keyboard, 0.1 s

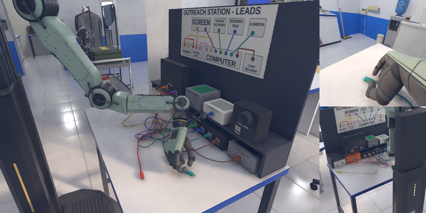R 102 548 608, 34 89 -29, -64 0 -76, 7, tips 22 38 129, 24 76 131, 8 52 89, -13 48 79. Camera 566, -1 42 91, 100 1 0

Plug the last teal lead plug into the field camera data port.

> d1 f7 s1
